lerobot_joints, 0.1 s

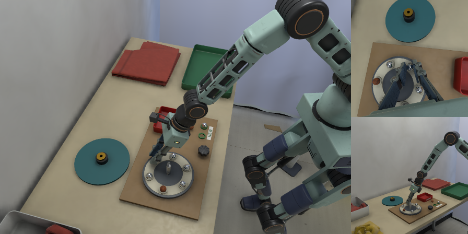R joints -3 45 -1 103 3 6 -2, 643 25 63, 43 2 -90, 4 -100 0, 20. Torso joints 373. Base. Camera 664 577 900, -10 -65 -75, -99 10 5
{"j1.pos": -3.0, "j2.pos": 45.5, "j3.pos": -0.7, "j4.pos": 102.9, "j5.pos": 2.7, "j6.pos": 6.2, "j7.pos": -2.4, "grip.pos": 15, "t1.pos": 372.9, "forward.pos": 0.0, "left.pos": 0.0, "turn_left.pos": 0.0}

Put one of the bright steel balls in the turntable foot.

{"j1.pos": -3.0, "j2.pos": 45.9, "j3.pos": -0.8, "j4.pos": 102.8, "j5.pos": 2.7, "j6.pos": 6.1, "j7.pos": -2.3, "grip.pos": 23, "t1.pos": 372.9, "forward.pos": -0.1, "left.pos": -0.1, "turn_left.pos": 0.0}
